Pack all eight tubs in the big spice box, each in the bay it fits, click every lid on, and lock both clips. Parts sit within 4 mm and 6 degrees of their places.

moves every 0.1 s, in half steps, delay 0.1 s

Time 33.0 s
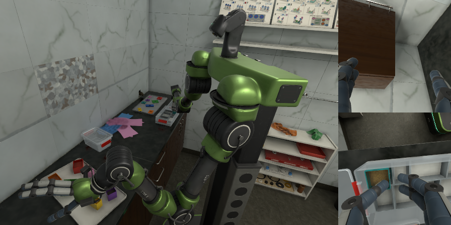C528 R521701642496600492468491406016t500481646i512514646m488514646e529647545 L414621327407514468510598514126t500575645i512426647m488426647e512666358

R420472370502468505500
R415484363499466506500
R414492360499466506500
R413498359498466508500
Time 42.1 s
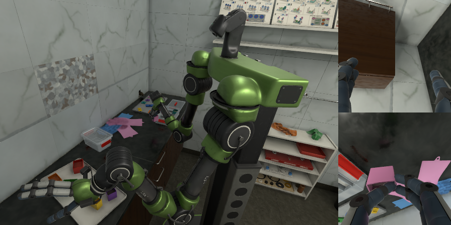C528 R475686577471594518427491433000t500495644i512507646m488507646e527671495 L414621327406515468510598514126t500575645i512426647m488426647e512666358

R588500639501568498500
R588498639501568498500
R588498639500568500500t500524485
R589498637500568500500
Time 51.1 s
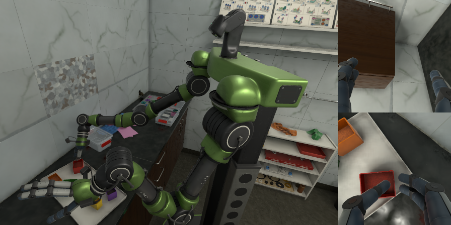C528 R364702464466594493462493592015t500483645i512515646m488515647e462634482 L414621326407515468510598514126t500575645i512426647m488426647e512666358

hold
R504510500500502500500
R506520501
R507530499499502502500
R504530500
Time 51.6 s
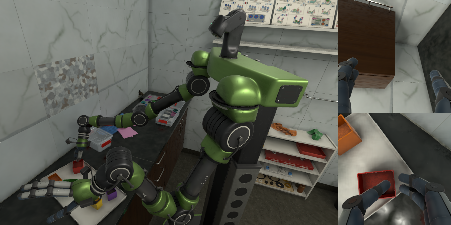C528 R364704464466594493462493592015t500483645i512515646m488515647e462634482 L414621326407515468510598514126t500575645i512426647m488426647e512666358

R504522500
hold
hold
Rt500504500i500496500m500495500
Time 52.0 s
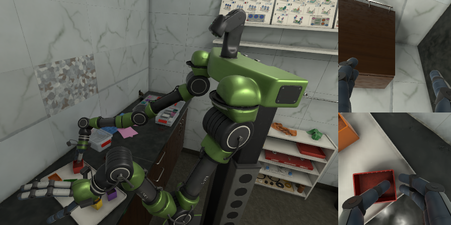C528 R365708464466594493463493593014t500484645i512515646m488515647e461633482 L414621326406514468510598514126t500575645i512426647m488426647e512666358

hold
Rt500504500i500496500m500494499
Rt500504500i500495500m500494499
Rt500504500i500495500m500494500
Rt500504500
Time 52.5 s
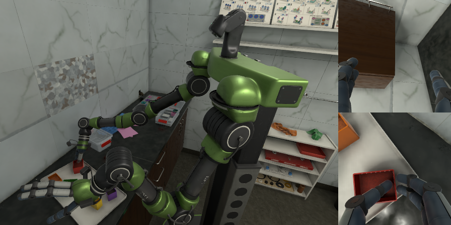C528 R365708464466594493463493593005t500488645i512511646m488509646e461633482 L414621326407515468510598514126t500575645i512426647m488426647e512666358

Rt500504500i500495500m500501500
Rt500502500
Rt500509495i500492496m500490495
Rt500520488i500484491m500481491
Rt500527482i500478486m500475487
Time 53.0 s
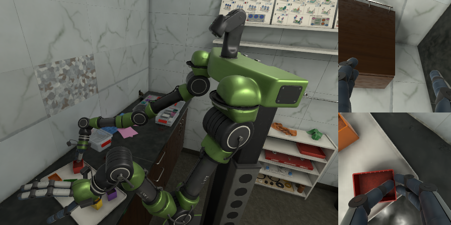C528 R365708464466594493463493593000t500492645i512507647m488508646e461633482 L414621326406515468510598514126t500575645i512426647m488426647e512666358

Rt500521488i500482491m500481491
Rt500517491i500485493m500484493
hold
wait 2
R503486499
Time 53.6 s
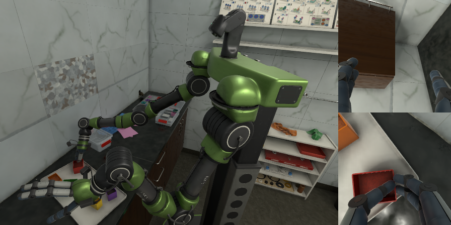C528 R365708464466594493463493593000t500493644i512506646m488506646e461633482 L414621326406515468510598514126t500575645i512426647m488426647e512666358

R503470499
R504444500
R506418501
R509396505498502499500t500519490i500484492m500483492
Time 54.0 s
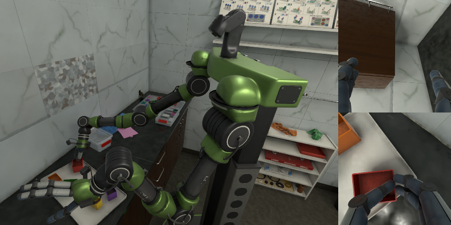C528 R364704464466594493463493593000t500493644i512506646m488506646e463635482 L414621326407515468510598514126t500575645i512426647m488426647e512666358

R514388512498506499500t500521488i500482490m500480490
R533396532500516500500t500524486i500480489m500478489
R556412556500526500500t500525484i500479488m500478487
R583438582500538500500
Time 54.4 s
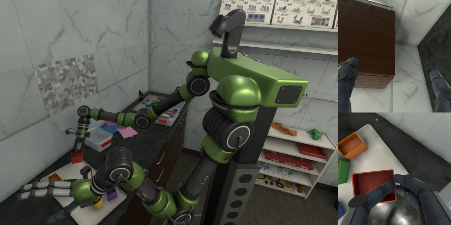C528 R366686466465594494466494594000t500493644i512506646m488506646e466639483 L414621326407515468510598514126t500575645i512426647m488426647e512666358

R599458602498548499500
R610476612499552497500
R612488616499554497500
R612496616501556498500
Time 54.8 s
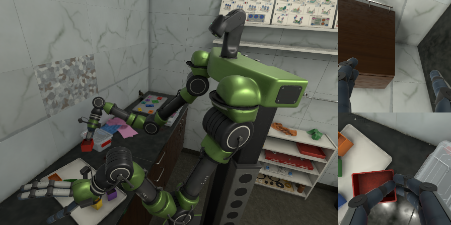C528 R381678482465594503491494599000t500493644i512506646m488505646e481653487 L414621326406514468510598514126t500575645i512426647m488426647e512666358

R612500616500556500500
R611500615500556500500
R612500616500556500500
R612500616501556498500
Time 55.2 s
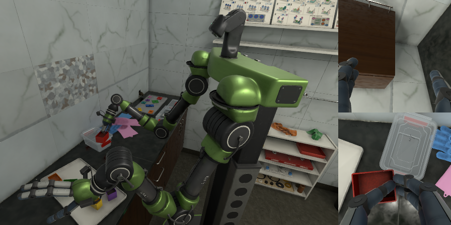C528 R400677502468594513523494597000t500493644i512506646m488506646e497662491 L414621326406515468510598514126t500575645i512426647m488426647e512666358

R612500616501556498500
R611500615501556498500
R611500615501556498500
R610500617501556498500
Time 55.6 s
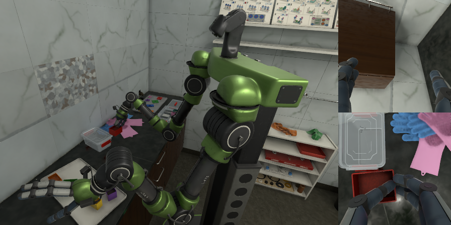C528 R419677522474594523553494584000t500493644i512506646m488506646e511668493 L414621327406514468510598514126t500575645i512426647m488426647e512666358

R610500617500556500500
R610500617500556500500
R610500617500556500500
R611500618501556498500
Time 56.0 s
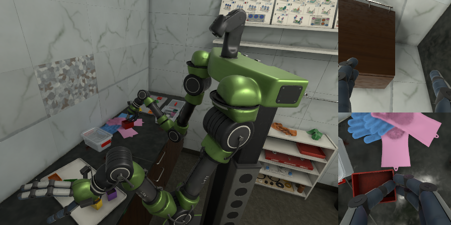C528 R438677542483594530578494562000t500493644i512506646m488506646e520670494 L414621327406514468510598514126t500575645i512426647m488426647e512666358

R611500618501554498500
R611500618501554498500t500524485
R610500619503556499500
R610500619503556499500
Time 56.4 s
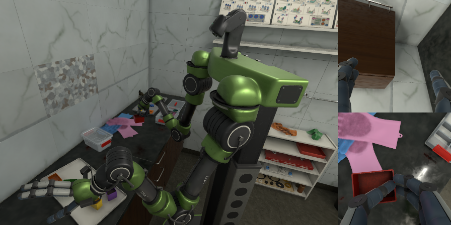C528 R457677562494594533594494534000t500493644i512506646m488505646e525670496 L414621327406514468510598514126t500575645i512426647m488426647e512666358

R610500619501556498500
R611502618501556498500
R609506618501556498500
R610516617501554498500
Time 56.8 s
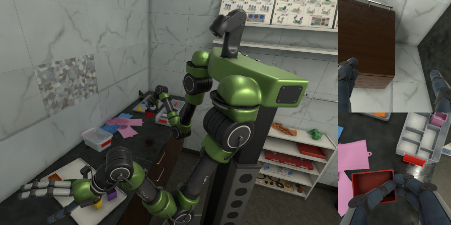C528 R475677583505594533600494502000t500493644i512506646m488505646e526669501 L414621327406514468510598514126t500575645i512426647m488426647e512666358

R604526611503552499500
R588542593503544499500
R568554571503534499500
R544552544503520499500
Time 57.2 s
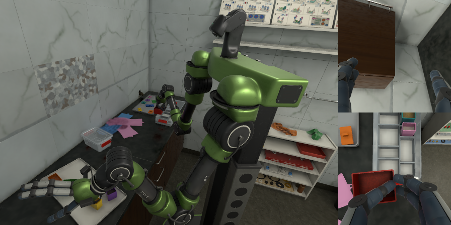C528 R493681602515594530596493472000t500493644i512506646m488505646e528668508 L414621327406514468510598514126t500575645i512426647m488426647e512666358

R524542522
R510526507
hold
hold
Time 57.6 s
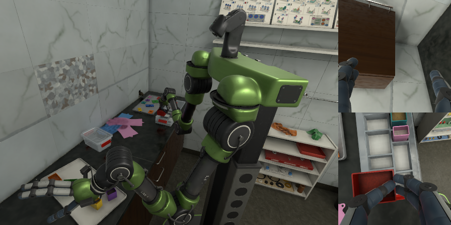C528 R498689608518594529593493463000t500493644i512506646m488505646e529668509 L414621327407515468510598514126t500575645i512426647m488426647e512666358

hold
hold
R501510498
R501526498499498497500
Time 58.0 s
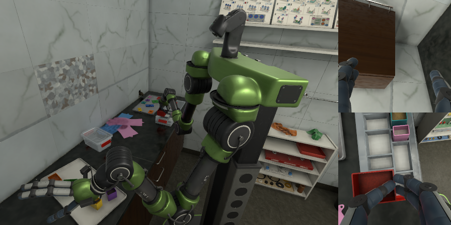C528 R498690608518594529593493463000t500493644i512506646m488505646e529668508 L414621327407514468510598514126t500575645i512426647m488426647e512666358

R501552498
R501570498
R501574498500498500500
R503564499
